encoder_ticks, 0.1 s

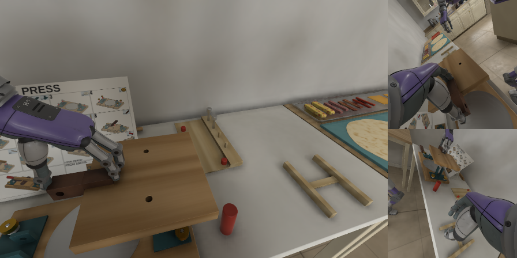R joints 133 78 -93 101 125 -78 -51, 442 -301 202, 0 0 -100, 26 97 0, 36, tips 15 21 124, 24 72 126, 6 72 125, -10 40 66. L joints 117 98 -65 138 119 -71 -18, 312 244 215, 0 1 -100, -50 87 1, 88, tips 14 6 125, 24 -97 125, 7 -97 125, -10 -43 56. Torso joints 410. Base. Camera 179 22 446, 78 20 -59, 25 -97 0
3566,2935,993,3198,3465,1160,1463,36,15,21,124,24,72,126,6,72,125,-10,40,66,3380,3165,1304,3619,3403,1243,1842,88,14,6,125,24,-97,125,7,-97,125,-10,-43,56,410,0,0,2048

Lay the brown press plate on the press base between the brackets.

3566,2935,993,3198,3464,1160,1463,36,14,21,125,24,72,126,6,72,125,-10,40,66,3411,3276,1248,3599,3456,1222,1706,73,17,-47,122,22,-68,125,6,-72,122,-10,-43,56,410,0,0,2048
